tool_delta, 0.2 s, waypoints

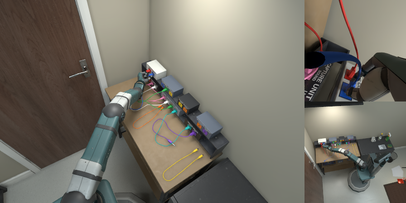R 5 817 948, 75 23 62, -59 -21 78, 1, tips 14 35 123, 17 58 125, 6 45 63. Base. Camera 977, 2 76 65, 100 -3 0

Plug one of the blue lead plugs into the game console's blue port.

R499500499500500500499t501503499i500497499m500500500 B500500499
